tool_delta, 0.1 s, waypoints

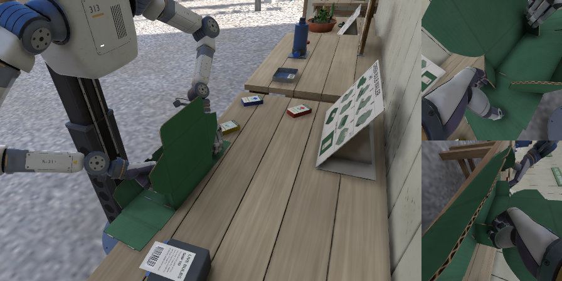R -198 637 634, 62 66 -42, 57 -2 82, 0, tips 19 49 120, 21 60 125, 5 57 125, -13 54 122, -28 55 109. L -67 666 893, -10 98 -19, -49 12 86, 78, tips 16 0 124, 20 -94 126, 4 -94 125, -12 -95 122, -28 -95 107. Base. Camera 688, -4 58 82, 100 7 0

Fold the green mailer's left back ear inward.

R496501499503509499500t501524485i499477490m500491496r500496498 L511502509496504533501t499502500i501500500m500500500r500500500l500499500 B500500500
